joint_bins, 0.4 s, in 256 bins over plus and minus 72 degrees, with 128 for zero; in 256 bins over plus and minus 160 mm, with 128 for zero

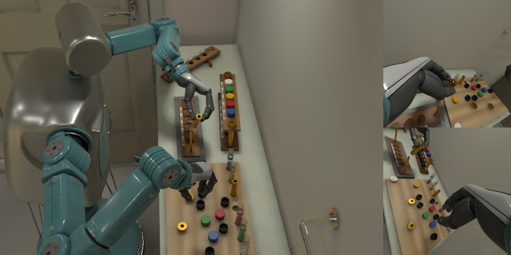R joints 129 87 -80 117 107 -83 3, 431 -356 202, 0 0 -100, 85 53 0, 24, tips 15 27 124, 21 66 126, 4 67 126. L joints 98 30 -69 126 57 -64 120, 464 -71 191, -10 -82 -56, -99 4 12, 12, tips 15 -34 124, 21 -60 125, 4 -61 125. Torso joints 190. Base. Camera 367 -965 1066, 6 70 -72, 100 -8 0

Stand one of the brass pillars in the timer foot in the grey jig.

128 128 128 128 128 128 128 64 128 128 128 128 128 128 128 128 128 103 140 135 140 103 153 136 0 128 128 128 128 128 128 128 128 128 128 128 128 128
